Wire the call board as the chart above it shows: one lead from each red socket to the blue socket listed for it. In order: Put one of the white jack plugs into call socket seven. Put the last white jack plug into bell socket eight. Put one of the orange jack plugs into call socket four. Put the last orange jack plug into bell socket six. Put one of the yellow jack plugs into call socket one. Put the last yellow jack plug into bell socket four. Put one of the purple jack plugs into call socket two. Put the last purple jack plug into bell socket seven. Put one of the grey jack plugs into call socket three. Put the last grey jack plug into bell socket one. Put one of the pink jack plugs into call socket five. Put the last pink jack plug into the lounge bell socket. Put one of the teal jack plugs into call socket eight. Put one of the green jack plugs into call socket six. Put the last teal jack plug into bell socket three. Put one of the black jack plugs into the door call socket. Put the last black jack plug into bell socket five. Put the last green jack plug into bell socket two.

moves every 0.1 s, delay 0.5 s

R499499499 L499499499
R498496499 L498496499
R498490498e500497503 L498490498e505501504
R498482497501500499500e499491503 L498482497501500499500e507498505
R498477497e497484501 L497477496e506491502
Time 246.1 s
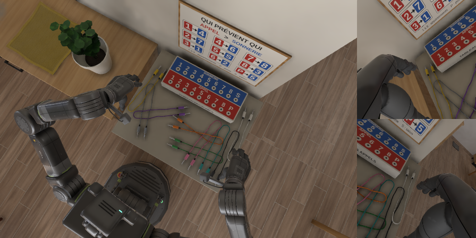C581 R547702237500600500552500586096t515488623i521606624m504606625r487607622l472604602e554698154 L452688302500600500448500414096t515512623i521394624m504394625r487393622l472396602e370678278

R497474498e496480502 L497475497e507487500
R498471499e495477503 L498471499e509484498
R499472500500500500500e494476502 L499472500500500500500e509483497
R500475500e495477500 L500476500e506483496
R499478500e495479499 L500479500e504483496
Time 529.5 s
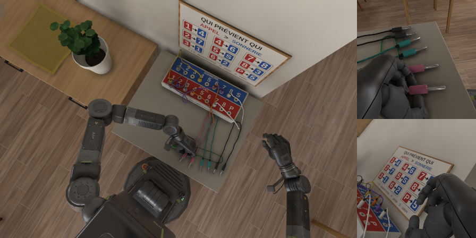C581 R588714264465560572473420554011t517529606i518565608m506543574r490541566l479539560e586673154 L507764244486587452405501530007t518469606i518438607m506456573r490460566l479461560e416710289

Lt502478486i504522485m500500497r500500497l501500497
Lt502478486i503522485m500500497r500500497
Lm500500497r500500497l501500497
Lm500500497r500500497
Lt502478486i504522486m500500497l500500498
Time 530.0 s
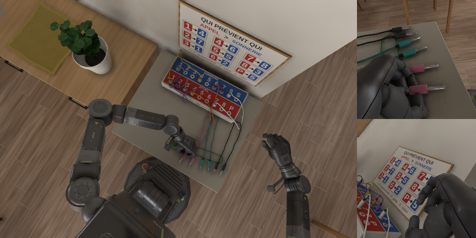C581 R588714264465560572473420554011t517529606i518565608m506543574r490541566l479539560e586673154 L507764244485587453405501530002t518465605i519441607m506456572r490460565l479461559e416710289

Lm500500497r500499497l500500498
hold
Lm500499498l500499498
Lr499499498
hold
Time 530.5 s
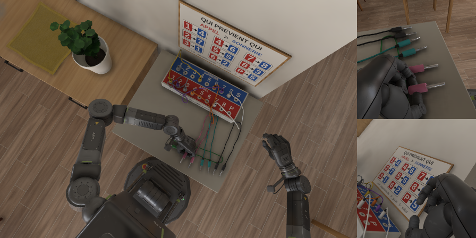C581 R588714264465560572473420554011t517529606i518565608m506543574r490541566l479539560e586673154 L507764244485587453405501530000t519464604i519442606m506456567r490460560l479461555e416710289

hold
L498495503504499499500m500500499r500499499l500499499
L499487506508497498500e496485507
L501478511511496497500t502479487r500499499
L503473514513496496500t502483490i504519489r500499499l500499499
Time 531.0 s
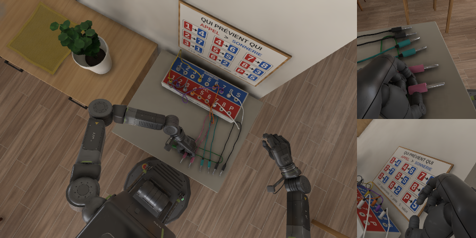C581 R588714264465560572473420554011t517529606i518565608m506543574r490541566l479539560e586673154 L507764244485587452405501530000t518464605i519442606m506455564r490459558l479460552e416710289

L504471519515495496500t501485492i503516491
L505472522516495496500t501489494i503513493m500499499r500499499
L506473525517495495500t500490495i502512494
L507474526518495495500
L507476528518495495500t501489494m500500501
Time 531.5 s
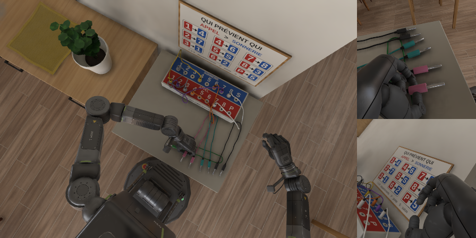C581 R588714264465560572473420554011t517529606i518565608m506543574r490541566l479539560e586673154 L507760247489591461404500527000t518464605i519442607m506455563r490458556l478459551e414705291

L506478528518495496500l500500501
L506480528517495496500r500500501
L508481529517495496500
L508482530518495496500e505489502
L508482530518495496500
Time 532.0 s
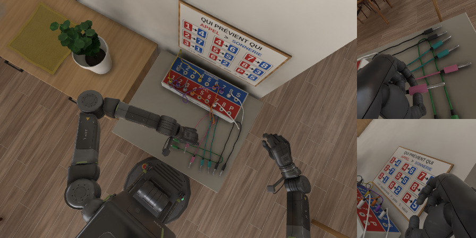C581 R588714264465560572473420554011t517529606i518565608m506543574r490541566l479539560e586673154 L511746261499599490402501518002t518465606i518442608m506454562r490457555l478458550e413694294

L508483531518495497500
L508485531518495497500
L508486531518496497500
L508487532519496497500
L508488532519496497500
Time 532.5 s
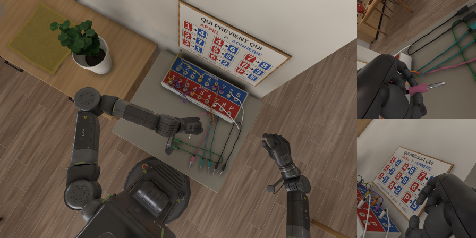C581 R588714264465560572473420554011t517529606i518565608m506543574r490541566l479539560e586673154 L515735278506597523400504509002t519465606i518442608m506454563r490457556l478458551e414688295

L509489533518495497500
L509491533518495497500t501487493i503513493l501500500e509499500
L509494534518496498500
L509498534519496498500i502512494
L509505531518496498500
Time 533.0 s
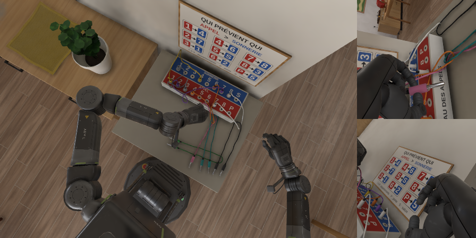C581 R588714264465560572473420554011t517529606i518565608m506543574r490541566l479539560e586673154 L519728295507586551400507503002t519465606i518442608m506454563r490457556l478458551e417686296

L506515522516497498500t501484491i503515492
L502523509514497499500t501482489i504517490
L499523501512498499500t501480487i504519488
L499517499509499499500t501484490i503515491m500500499r500500499l500500499
L499509499505499499500t501488494i502512494
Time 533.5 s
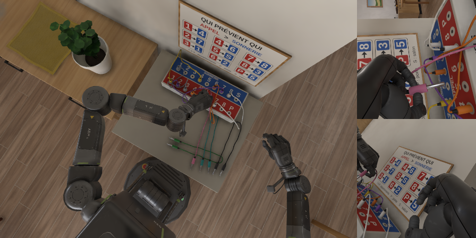C581 R588714264465560572473420554011t517529606i518565608m506543574r490541566l479539560e586673154 L525723316504561579401511497002t519465606i518442607m506454563r490457556l478458551e422687295

Lt501489495
L499499500
L499499500t501488494m500500501
hold
hold
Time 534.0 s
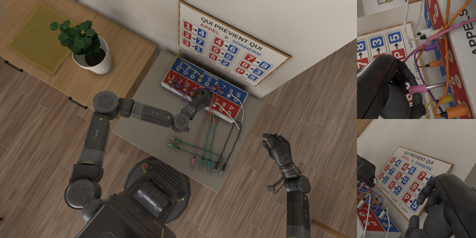C581 R588714264465560572473420554011t517529606i518565608m506543574r490541566l479539560e586673154 L526732323501540591401513496001t518465605i519442607m506454562r490457556l478458551e426697293

hold
L498499500
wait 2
L499499500
hold
L499500500500500498500
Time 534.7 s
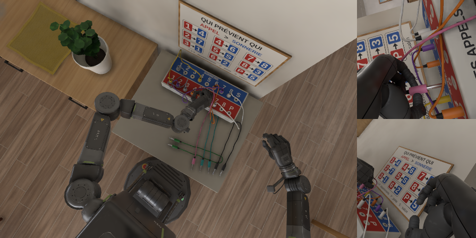C581 R588714264465560572473420554011t517529606i518565608m506543574r490541566l479539560e586673154 L527733323501539592401514495002t518465606i518442608m506454563r490457555l478458550e427698293

L499502501500501493500
L498503501500502492500
L498502500
L496501496e499499500
L494500492e498498501
L492499490
L492499491
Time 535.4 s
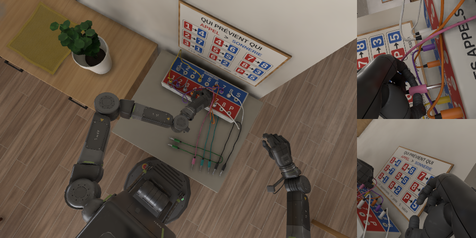C581 R588714264465560572473420554011t517529606i518565608m506543574r490541566l479539560e586673154 L527734323503539592402518496002t518465606i518442608m506454563r490457555l478458550e425700293

L492499491
L493499492
L495499494
L497499496
L499499501
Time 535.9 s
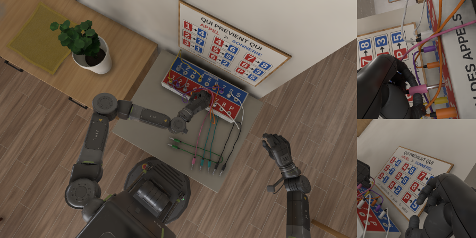C581 R588714264465560572473420554011t517529606i518565608m506543574r490541566l479539560e586673154 L525734320506539592402522497002t518465606i518442608m506454563r490457555l478458550e423700293

L502499505
L505499508
L506499508
L506498508
L505498506
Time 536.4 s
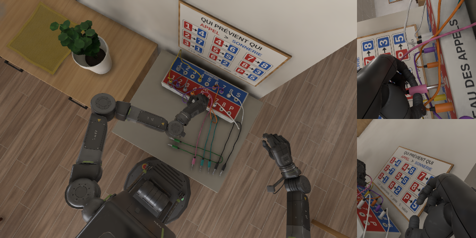C581 R588714264465560572473420554011t517529606i518565608m506543574r490541566l479539560e586673154 L522735317506539592402522497002t518465606i518442608m506454563r490457555l478458550e421701292

L503499504
hold
hold
hold
L497499499500501500500
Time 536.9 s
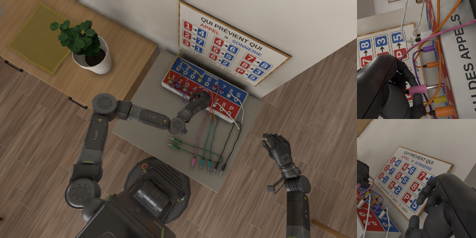C581 R588714264465560572473420554011t517529606i518565608m506543574r490541566l479539560e586673154 L525735321506539592402522497002t518465606i518442608m506454563r490457555l478458550e423701292

L497499498500502500500
L497501498
L498503499
L499504500e502500500
L499505499e502500500
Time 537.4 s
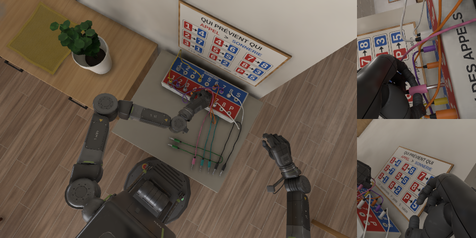C581 R588714264465560572473420554011t517529606i518565608m506543574r490541566l479539560e586673154 L526735322506539592402522497002t518465606i518442608m506454563r490457555l478458550e424701292

L499504498
L499503497t502487493i503513493l500500501
hold
L499499498t501488494i502512494
hold
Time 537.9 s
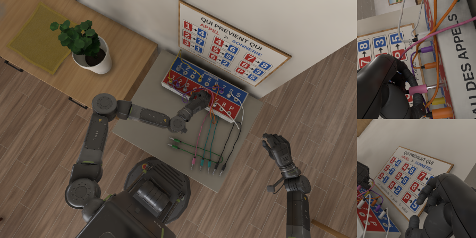C581 R588714264465560572473420554011t517529606i518565608m506543574r490541566l479539560e586673154 L525736321507539592402522499002t518465606i518442608m506454563r490457555l478458550e423701292

Ll501500500
L499498500
L499495500
L499492499
L499493498
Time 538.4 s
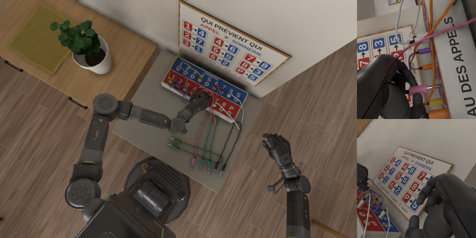C581 R588714264465560572473420554011t517529606i518565608m506543574r490541566l479539560e586673154 L525737321507539592402522499002t518465606i518442608m506454563r490457555l478458551e423701292

L498496495
L497498491
L497499487
L498499483
L498500482
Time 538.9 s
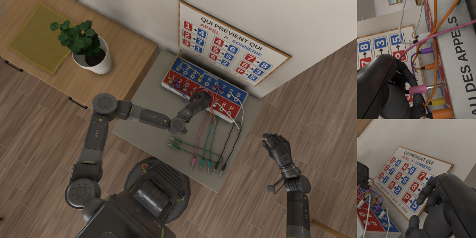C581 R588714264465560572473420554011t517529606i518565608m506543574r490541566l479539560e586673154 L525736320507539592402522499002t518465606i518442608m506454563r490457555l478458551e423701292

L498502482
L498504484
L498505488
L498505493
L499502497e502499500
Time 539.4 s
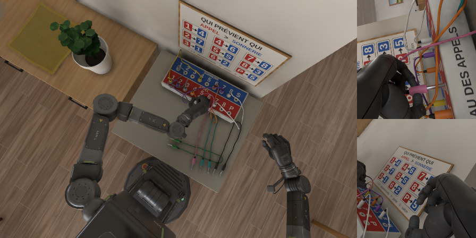C581 R588714264465560572473420554011t517529606i518565608m506543574r490541566l479539560e586673154 L524735314507539592402522499002t518465606i518442608m506454563r490457555l478458551e423702292

L499498501
L499493506
L499490510
L499491513
L499495515
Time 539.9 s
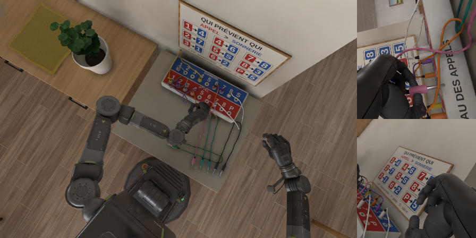C581 R588714264465560572473420554011t517529606i518565608m506543574r490541566l479539560e586673154 L524738308507539592402522499002t518465606i518442608m506454563r490457555l478458551e425705291

L500497517
L501497518
L502498516
L502498511
L501499506
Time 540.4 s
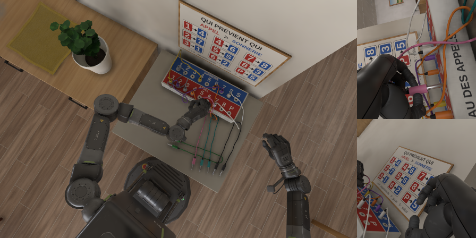C581 R588714264465560572473420554011t517529606i518565608m506543574r490541566l479539560e586673154 L524735312507539592402522499002t518465606i518442608m506454563r490457555l478458551e424702292

hold
hold
hold
L499499500
L499500500501501499500
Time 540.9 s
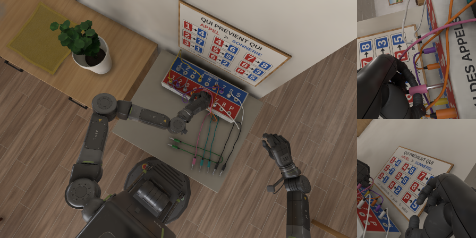C581 R588714264465560572473420554011t517529606i518565608m506543574r490541566l479539560e586673154 L525734320507539592402522499002t518465606i518442608m506454563r490457555l478458551e423701292

L499501500
L499502500500501500500
L499503500e501498500
L498505499e502499500
L499504498
L499503497
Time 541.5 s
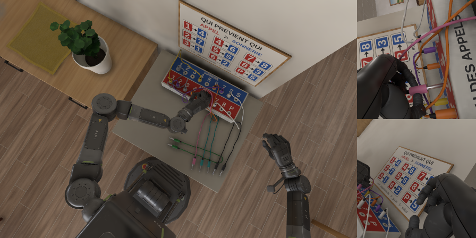C581 R588714264465560572473420554011t517529606i518565608m506543574r490541566l479539560e586673154 L525735321508538592403522499002t518465606i518442608m506454563r490457555l478458551e423701292

hold
hold
hold
L499502499
L498506499
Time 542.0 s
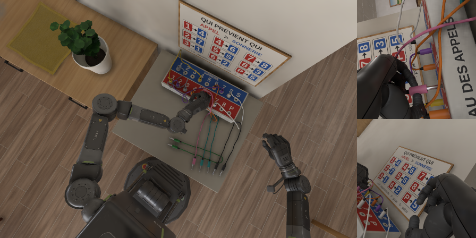C581 R588714264465560572473420554011t517529606i518565608m506543574r490541566l479539560e586673154 L525737321509538592402522500002t517465606i518442608m506454563r490457555l478458551e423701292

L498508499
L498509500
L497511500t502485492i503515492
L496513500t504483491i504517490
L497512500t504481489i504519488
L496514500t505479487i505521485
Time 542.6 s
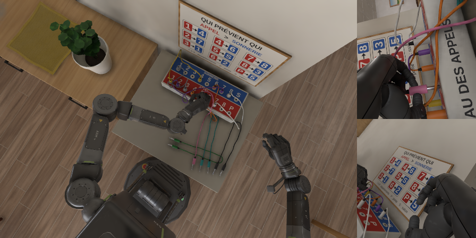C581 R588714264465560572473420554011t517529606i518565608m506543574r490541566l479539560e586673154 L525739320509538592402522500002t517465606i518442608m506454563r490457555l478458551e423702292

L496517499t505478485i505523483
L496519499t506478485i506524482
L496517499t507479487
hold
hold
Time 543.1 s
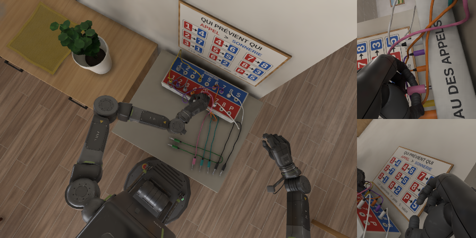C581 R588714264465560572473420554011t517529606i518565608m506543574r490541566l479539560e586673154 L525742320509538592403523500000t515463605i518442608m506454563r490457555l478458551e423704291

hold
L498503499
L499499500m500501500
L499499500t506486492i504518488m500501503r500501502l500501501
L499499499t504498500i501504496m500501506r500502506l501502505
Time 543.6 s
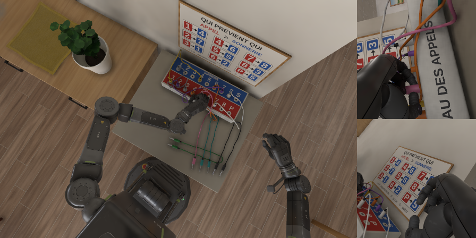C581 R588714264465560572473420554011t517529606i518565608m506543574r490541566l479539560e586673154 L525745321509538592403523500000t514461603i518442608m506454563r490457555l478458551e423706290

Lt503508502i499494499m500501506r500501507l501503506
Lt503509503i499493500m500501508r500502508l501502506
Lt503509503i499493500m500500507r500501506l500501504
Lt503507502i500497500m500500506l500500502
Lm500499505l500500501
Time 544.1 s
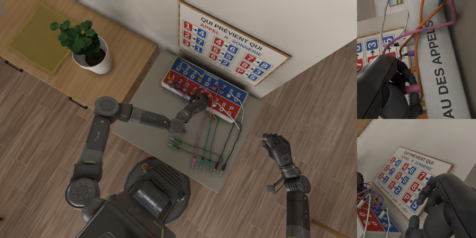C581 R588714264465560572473420554011t517529606i518565608m506543574r490541566l479539560e586673154 L525745321509539592403522500000t515462604i518442608m506455563r490457556l478458551e423706291

Li500501500l500500501
L498497497m500499504
L497493492
L497488487t502501501m500500501e501494502
L497485483t501500501m500500498
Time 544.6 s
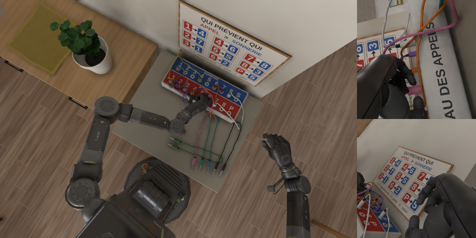C581 R588714264465560572473420554011t517529606i518565608m506543574r490541566l479539560e586673154 L525745320509538592402522500011t516471606i517434608m506457572r490460566l479461559e423706291

L497486484t499498500
L498490488t498497499m500500498
L499494494
hold
hold
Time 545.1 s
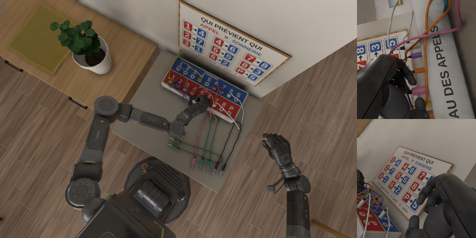C581 R588714264465560572473420554011t517529606i518565608m506543574r490541566l479539560e586673154 L524742317509539592402522500014t519474607i517434608m506456577r490460566l478461560e423705291

hold
L498491492
L497484483498500500500
L497481476493501501500
L497483473486503502500
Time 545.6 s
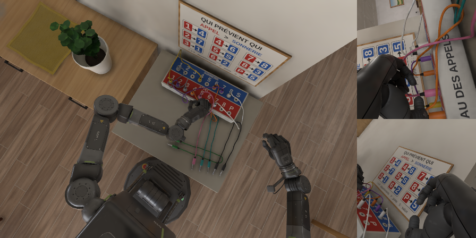C581 R588714264465560572473420554011t517529606i518565608m506543574r490541566l479539560e586673154 L524738312509538592402522500011t517472607i517435608m506456574r490460566l478461560e423704291

L497486471481504503500e500484505
L497489470478504504500
L497492469477505505500
L497494468477505505500
L497497468477505505500
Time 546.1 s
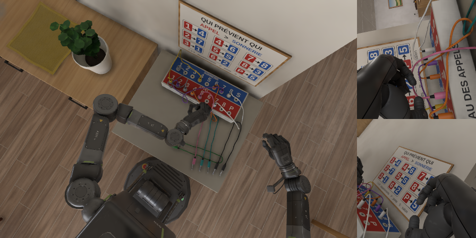C581 R588714264465560572473420554011t517529606i518565608m506543574r490541566l479539560e586673154 L523732304510545589402521500011t517472607i517435608m506456574r490460566l478461560e423702292

L497501469477505505500
L497503470477506505500
L497505471477506505500
L497507472478506505500
L498510472478506506500e501501500
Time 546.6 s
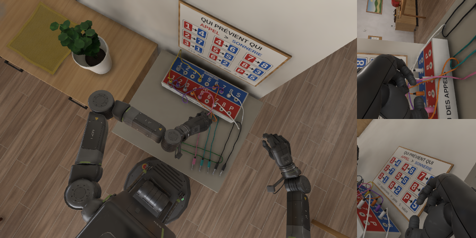C581 R588714264465560572473420554011t517529606i518565608m506543574r490541566l479539560e586673154 L523729287511577563401514501011t517472607i517435608m506456574r490460566l478461560e423695294

L498512473477506506500e502503499
L498514474477506506500e501507498
L498517475477507506500
L498519476478507506500
L498521478479507506500
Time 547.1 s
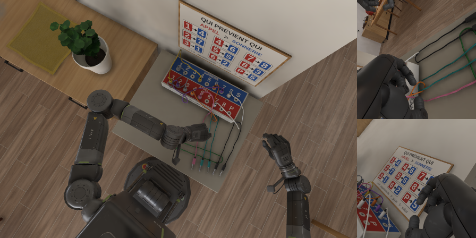C581 R588714264465560572473420554011t517529606i518565608m506543574r490541566l479539560e586673154 L522733269508597525401506508011t517472607i517435608m506456574r490460566l478461560e423694294

L497523480479506505500
L498522484480505505500
L498521488483505505500
L498517493487504503500
L498514495490503502500
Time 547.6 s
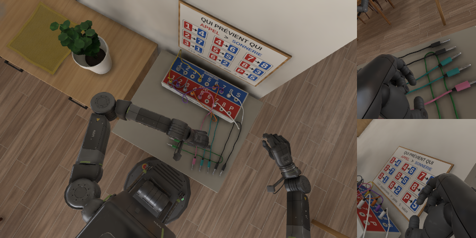C581 R588714264465560572473420554011t517529606i518565608m506543574r490541566l479539560e586673154 L521743254497599483402501519011t517472607i517435608m506456574r490460566l478461560e424699293

L498507498495502502500
hold
hold
hold
L497502493
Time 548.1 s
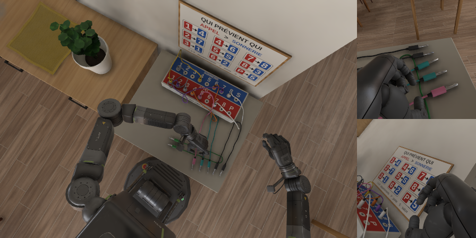C581 R588714264465560572473420554011t517529606i518565608m506543574r490541566l479539560e586673154 L520753246487588454404500527011t517472607i517435608m506456574r490460566l478461560e427709289

L496506486
L494509481
L494511481
L494512486
L494511492e496503499
L489508499
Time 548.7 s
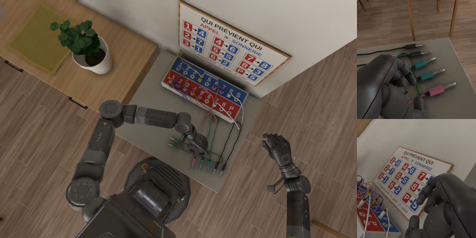C581 R588714264465560572473420554011t517529606i518565608m506543574r490541566l479539560e586673154 L520755245485587452404500529011t517472607i517435608m506456574r490460566l478461560e427711288

L482505504
L480505506
L482506505
L491506503
L500505500
